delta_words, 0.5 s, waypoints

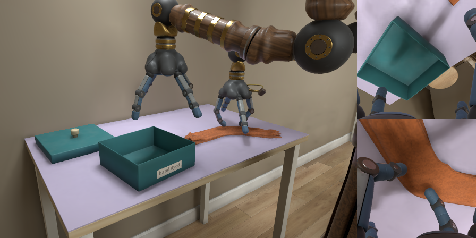R 229 337 1018, -1 100 0, -99 -1 -11, 52, tips 0 -36 179, 146 0 157, 0 36 179, -146 0 157. L -37 215 786, 0 100 0, 77 0 63, 195, tips 0 108 180, 144 0 159, 0 -109 179, -144 0 159. Base. Camera 374, 0 30 95, 100 -1 0

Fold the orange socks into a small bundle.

R down 6 near 1 close 1t500500500i499500500m500501501r501500500 L left 1 tipaway 0t500503499i501500499m500499500r498500499 B500500500
